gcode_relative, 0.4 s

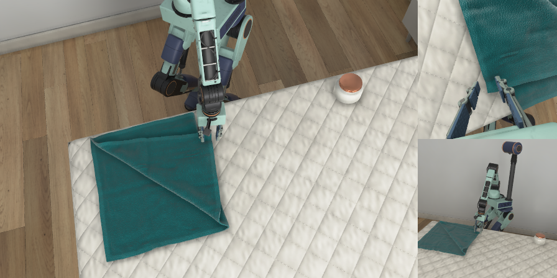R 417 307 671, 6 -7 -100, 60 -79 9, 44. Camera 1014 790 2039, -37 -31 -88, -52 85 -8

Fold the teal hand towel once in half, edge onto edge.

G91 G1 X-1.0 Y0.2 Z-25.2 A-1.0 B-0.5 C0.2 S44.4
